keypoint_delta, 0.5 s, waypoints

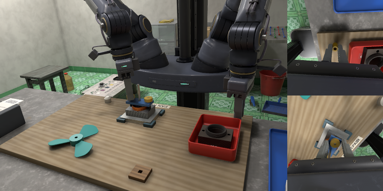R -70 288 688, 7 100 -4, -11 4 99, 36. L 248 341 595, 0 100 0, -55 0 -83, 15. Base. Camera 386, -4 40 92, 100 9 0

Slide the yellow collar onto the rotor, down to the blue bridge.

R500503500503500523499499476 L500500500508500512492500488 B500500500
